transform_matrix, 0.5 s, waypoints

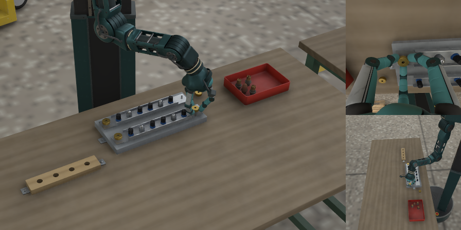R 277 305 43, 0 0 -100, -11 -99 0, 22, tips 0 -19 153, 17 10 152, -17 10 152. Base. Camera 1784 60 1229, -77 9 -63, 8 100 4
matrix: 0.994 -0.105 -0.004 0.277 -0.105 -0.994 0.001 0.305 -0.004 0.000 -1.000 0.043; gripper: 0.022; thumb: 0.000 -0.019 0.153; index: 0.017 0.010 0.152; middle: -0.017 0.010 0.152
base: 0.000 0.000 0.000

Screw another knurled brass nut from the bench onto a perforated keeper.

matrix: 0.581 0.814 -0.002 0.278 0.814 -0.581 -0.001 0.305 -0.002 -0.001 -1.000 0.043; gripper: 0.026; thumb: 0.000 -0.020 0.152; middle: -0.018 0.011 0.151
